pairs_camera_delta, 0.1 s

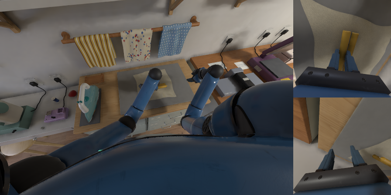R 342 -156 751, -13 -7 99, -62 78 -2, 50. L 37 -69 770, -6 27 96, -22 -94 25, 21. Base. Camera 1548, 0 -48 -88

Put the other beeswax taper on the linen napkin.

R: position x=-1 y=+0 z=+0 | L: position x=+3 y=+10 z=+12 rotation rx=-0.1 ry=+0.3 rz=-0.1 grip=-4 | base forward=+0 left=+0 turn_left=+0.0
